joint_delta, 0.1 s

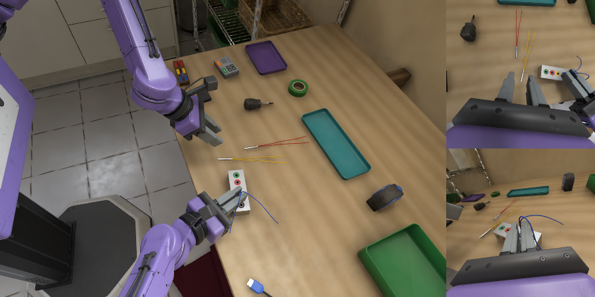R joints 83 56 59 115 -51 45 111, 565 -123 50, 85 48 -24, 49 -87 -1, 9. L joints 122 17 50 112 52 56 85, 535 26 97, 58 -10 -81, -11 -99 5, 28. Torso joints 681. Camera 458 -369 676, 13 52 -85, 98 -20 3

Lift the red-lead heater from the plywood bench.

R525559486565509496473501 L501500500501499501501500
